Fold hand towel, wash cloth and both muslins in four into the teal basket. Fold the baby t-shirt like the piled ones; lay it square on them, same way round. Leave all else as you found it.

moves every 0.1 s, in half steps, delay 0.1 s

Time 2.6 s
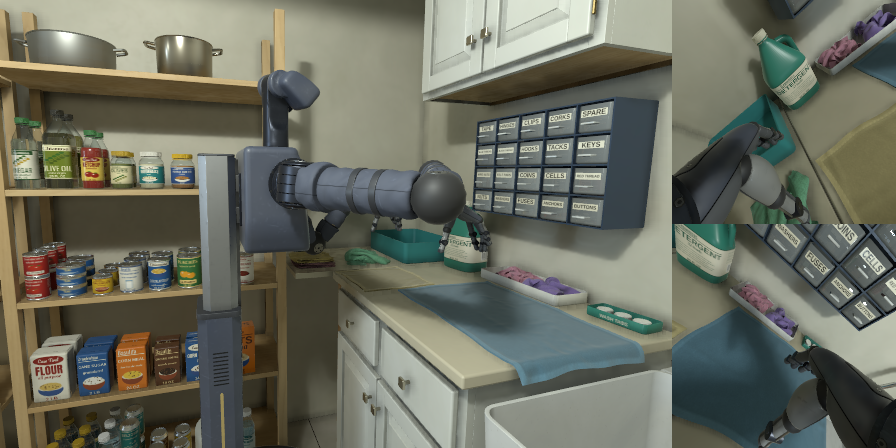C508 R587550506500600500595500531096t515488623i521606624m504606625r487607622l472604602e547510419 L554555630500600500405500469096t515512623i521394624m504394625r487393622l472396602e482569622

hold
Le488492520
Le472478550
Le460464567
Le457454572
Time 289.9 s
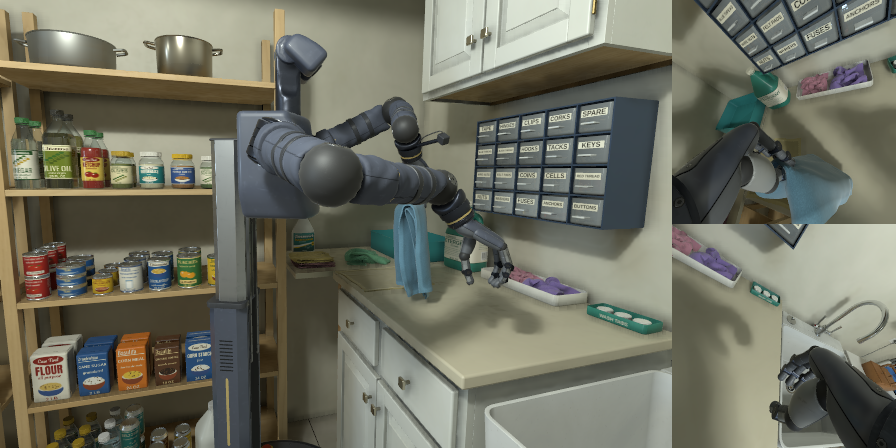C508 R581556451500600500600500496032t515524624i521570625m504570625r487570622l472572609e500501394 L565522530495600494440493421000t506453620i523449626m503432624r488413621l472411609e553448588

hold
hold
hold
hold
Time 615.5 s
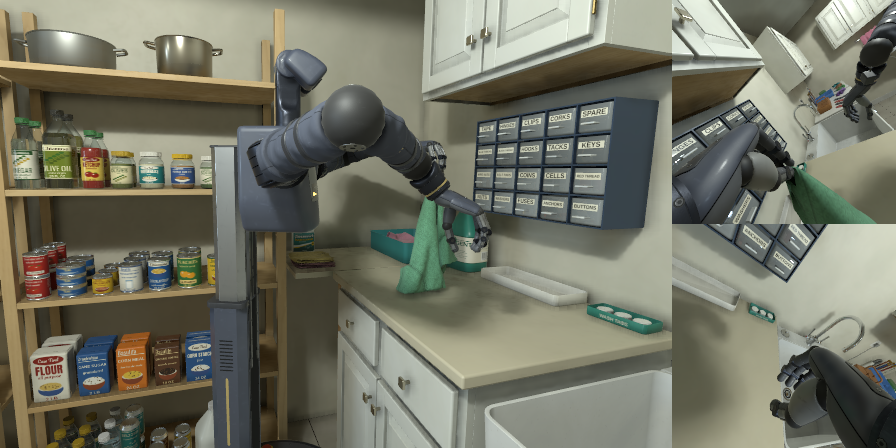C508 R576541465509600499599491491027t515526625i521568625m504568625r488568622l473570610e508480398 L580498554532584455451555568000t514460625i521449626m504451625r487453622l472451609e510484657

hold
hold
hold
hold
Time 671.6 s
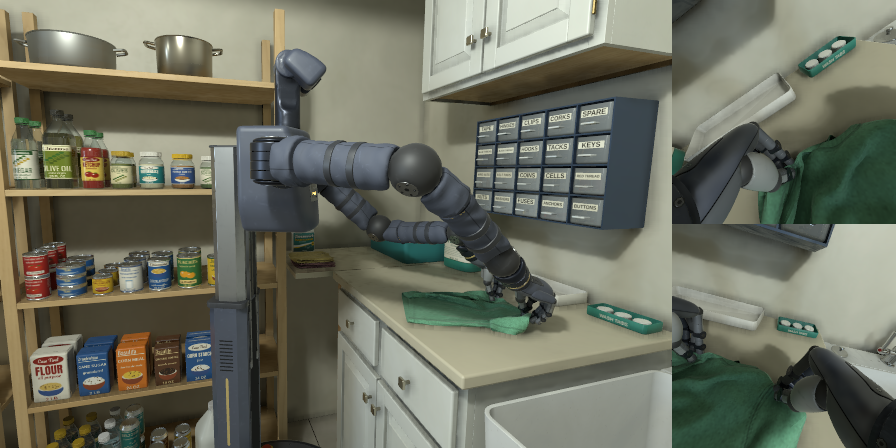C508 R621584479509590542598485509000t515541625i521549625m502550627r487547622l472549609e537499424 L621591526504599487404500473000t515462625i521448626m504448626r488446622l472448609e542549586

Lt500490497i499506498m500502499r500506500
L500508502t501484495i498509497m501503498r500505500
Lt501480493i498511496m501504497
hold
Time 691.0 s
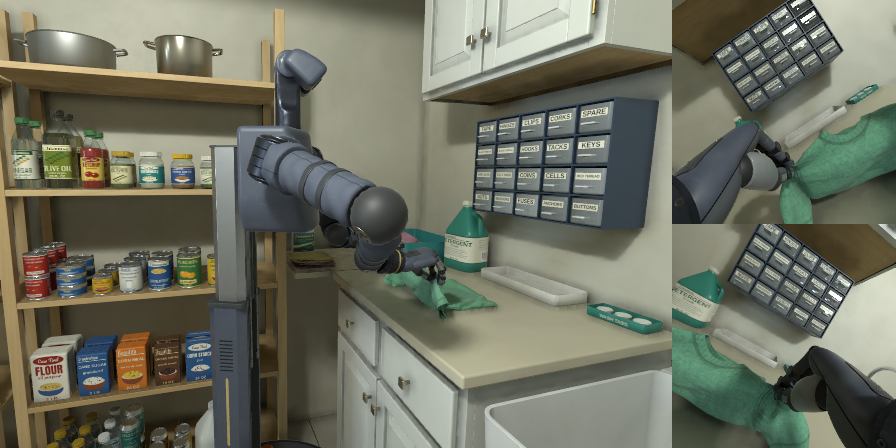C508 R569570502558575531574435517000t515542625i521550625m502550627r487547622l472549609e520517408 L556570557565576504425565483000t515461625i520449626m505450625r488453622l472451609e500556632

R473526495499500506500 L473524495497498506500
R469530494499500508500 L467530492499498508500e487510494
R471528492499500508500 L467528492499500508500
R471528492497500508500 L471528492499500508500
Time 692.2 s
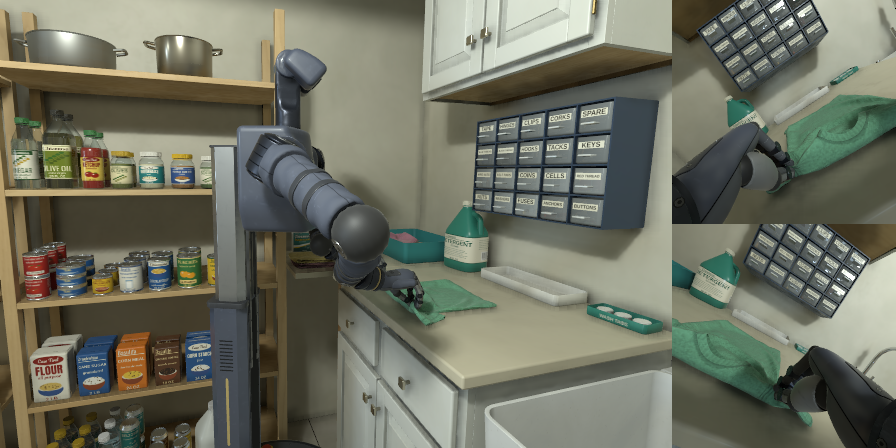C508 R553585498547583529583447519000t515542625i521550625m502550627r487547622l472549609e512525406 L539585553553585502417553480000t515461625i520449626m505450625r488453622l472451609e488562628

hold
hold
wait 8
Rt502517494i499493497m502493496 Lt501482493i500510496
Rt501508497i499500499m501500498r500506501l498506501 Lt501491496i500503499m500497499r499493501l499494501
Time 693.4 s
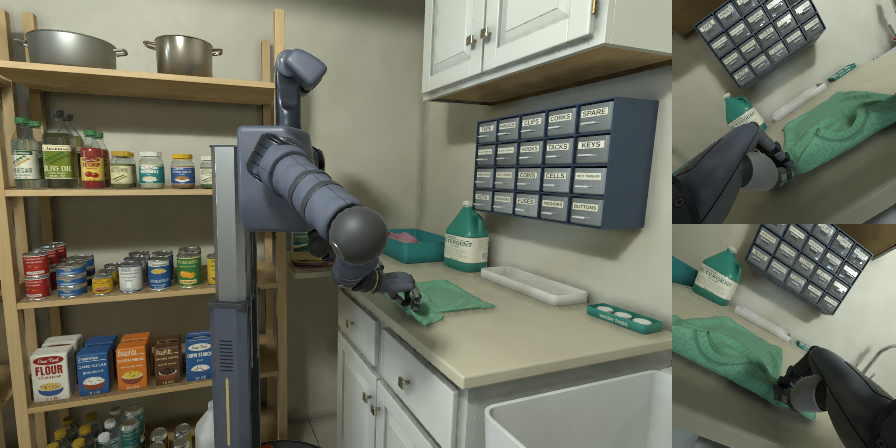C508 R552587498545584529583448520000t515542625i521550625m502550627r487547622l472549609e511525405 L538586553552585502417551480000t515461625i520449626m505450625r488453622l472451609e487562628

Rt500492499i500510501m501512499r499517502l499515501 Lt500505499i500490501m499489500r499483502l499484501
Rt500483500i501518500m501517499r500518500l500522501 Lt500514499i500483501m500485500r500482500l499482500
Rt500482500i500515500m501514499l501516500 Lt501515499i500482500r501488499l501483499
Rt500487500i500511500m501510500r501507498l501508499 Lt500511500i500487499m500490500r501493499l501491499
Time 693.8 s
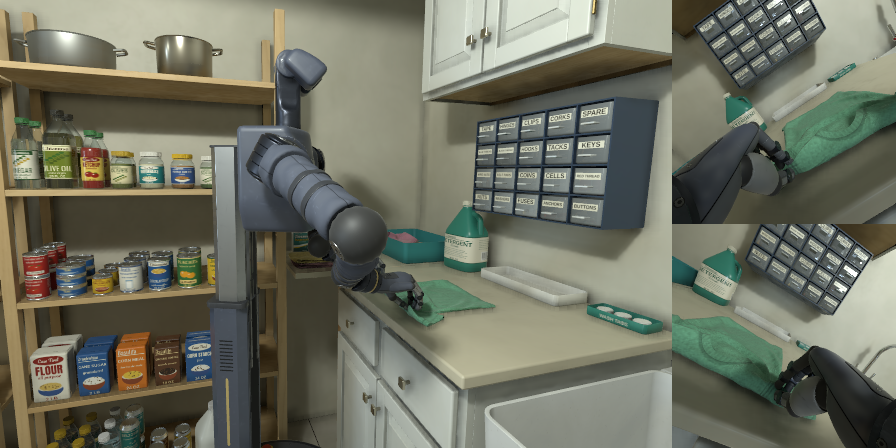C508 R552587498545584529583448520008t515536624i521559626m503560626r487561623l471563610e511525405 L538586553552585502417551480009t515466624i521443627m504440625r487439623l471438610e487562628

Rr500505499l501503499 Li500494498r500494500l501495499
Rt500498500i500502500m500502500r500504500 Li500498499r500496500
hold
hold
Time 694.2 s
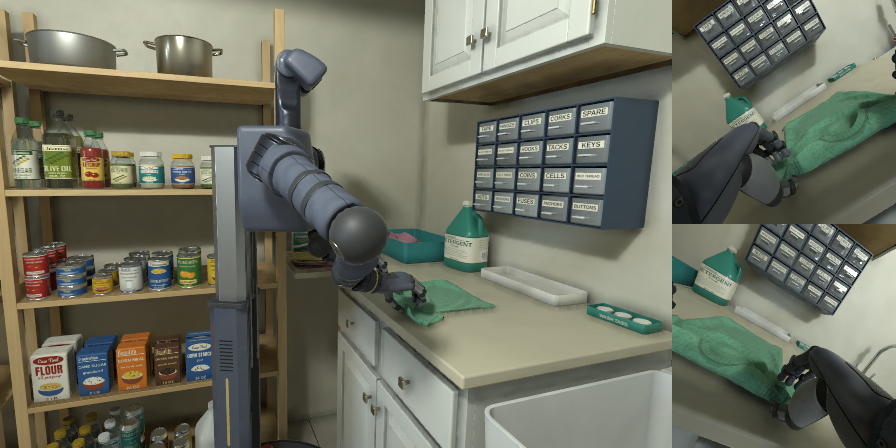C508 R552587498545584529583448520031t515524624i521570626m504570626r487570622l473572609e511525405 L538586553552585502417551480031t515477624i521430625m504430625r488430622l472428609e487562628

Lt500499500
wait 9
R500498500 L500498500
R500488500e500488500 L500488500e502490500
R500472500e500470500 L500472500e502472500
R500458500e500458500 L500458500e500460500
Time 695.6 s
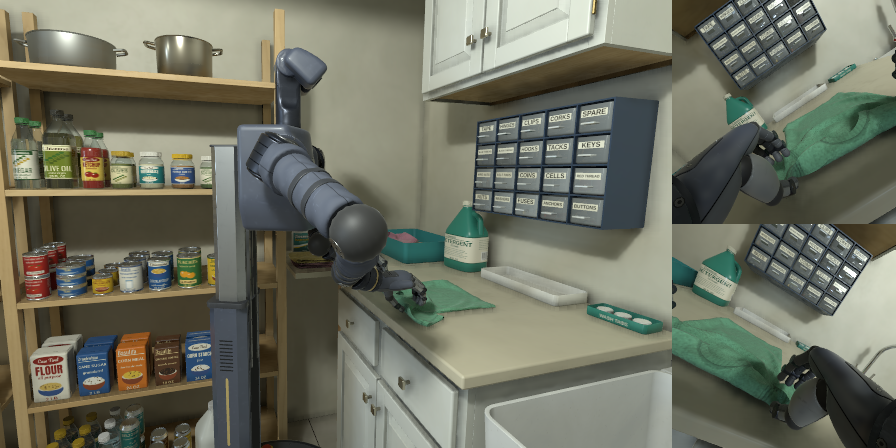C508 R552585498545584529583448520031t515524625i521570626m504569625r487570622l473572609e511524405 L538584553552585502417551480030t515476624i521430625m504430625r488430622l472428609e487561628

R500450500e500452498 L498450500e500458500
R500450500e500454498 L498450500e500460498
R500456500e498458498 L500456500e500460500
R500460500e498460500 L500460500e500460500
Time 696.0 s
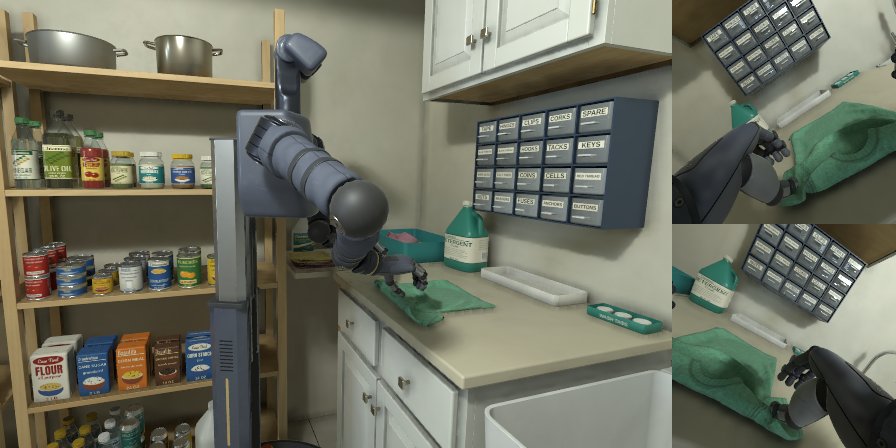C508 R552574498545584529583448520031t515524625i521570626m504569625r487570622l473572609e511515405 L537574553552585502417551480030t515476624i521430625m504430625r488430622l472428609e487553628

R500470500e500464502 L500470500e500458500
R500486500e502476504 L500486500e500472500
Re502492502
hold
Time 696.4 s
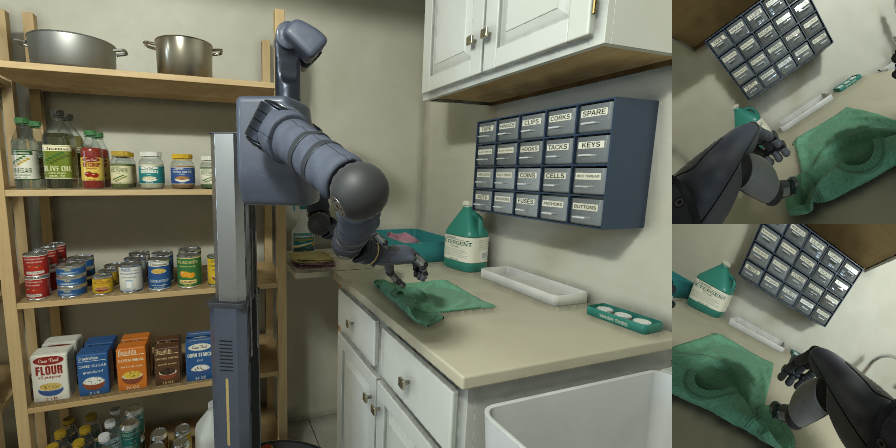C508 R552569498545584529583448520031t515524625i521570626m504569625r487570622l473572609e511508405 L537569553552585502417551480030t515476624i521430625m504430625r488430622l472428609e487545628

R500498500
hold
Rt500498500i500502500m500503500r500502500l500502500 L502498502r500501500l500501500
R502496504497500506500t500489500i500511500m500511500r500511500l500509500 L513494506500504502500t500495499i500502500m500501500
R505494507496502513500t500481500i500519500m500516500r501513501l500516500 L524490513500508502500t500499500i500501500
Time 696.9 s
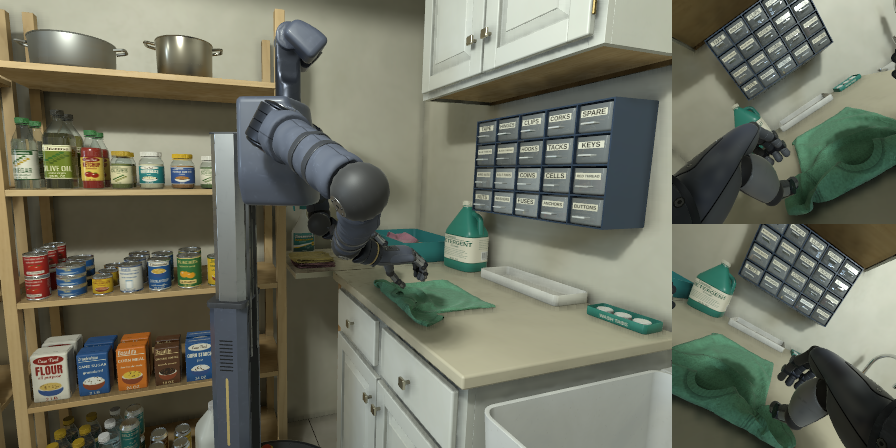C508 R552569498545584529583448520032t515523625i521570626m504570625r487571622l473572609e511508405 L538569553552585502416551480030t515476624i521430625m504430625r488430622l472428609e487545628

R507492509494502515500m500516500r500513500 L532490516500512504500t500496500i500502500
R507492509492502517500r500510499l501507500 L536490518500512504500t500502500i501500500
R505492511492504519500 L536488518502514504500i500499500
R505494511494504519500l500502499 L536488518502514504500t500502500i500499500
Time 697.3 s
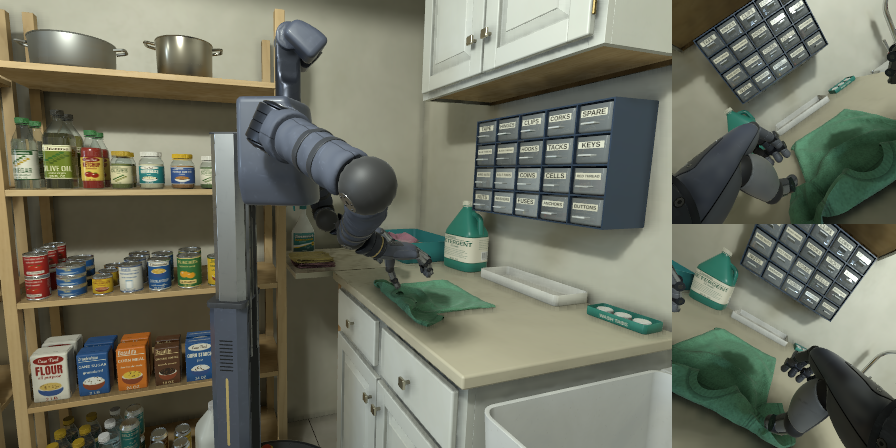C508 R553568499536590525589458520068t515506625i521588626m504588625r488586622l473589609e515505407 L544567556550587498414549486026t515473624i521432625m504431625r488431622l472428609e492539634

R507496509492504519500r500501500l499502499 L536488518500514504500
R507494511493504521500 L538488517500516504500
R508494513493504521500e537474524 L538490517501516506500
R508496515491504523500l500501500 L538492517501516506500
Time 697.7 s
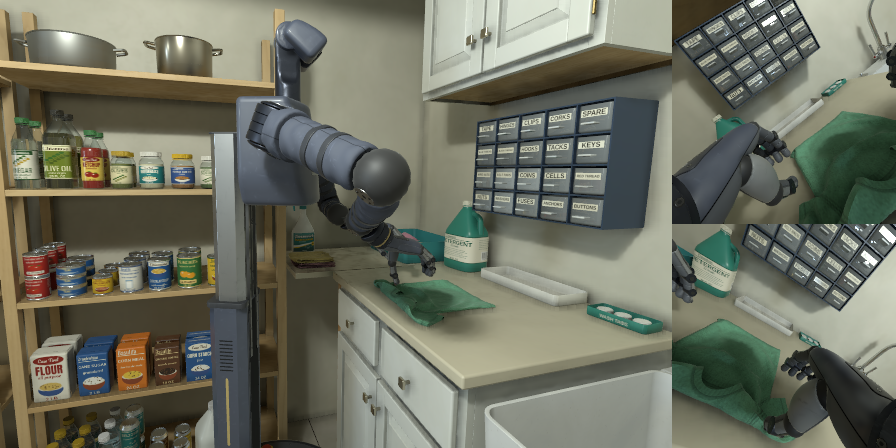C508 R554567501523595519594473519070t515504624i521589626m504589625r487589621l472590608e521502411 L552565559547588494412546497028t515475624i521431625m504431625r488431622l472428609e496530642

R508498513491504523500 L538492515500516504500
R508500513491504523500 L536494516503518506500
R506502515493502521500 L536494514505520507500
R506502517492500517500 L533494510507522507500
